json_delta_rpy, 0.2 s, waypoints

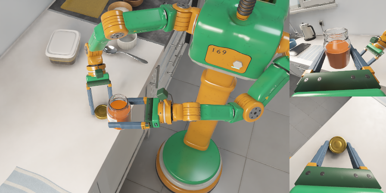R 318 -373 16, 55 36 -76, 55 -83 0, 60. L 417 -264 207, 31 -94 -16, -95 -32 -1, 70. Camera 832 -18 972, -54 -20 -82, -38 92 3

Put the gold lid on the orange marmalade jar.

{"right": {"position": {"x": -0.2, "y": 0.5, "z": 3.3}, "rotation": {"roll": -0.2, "pitch": 0.0, "yaw": 0.0}, "grip": 0.63}, "left": {"position": {"x": -0.1, "y": 0.2, "z": 0.8}, "grip": 0.75}}
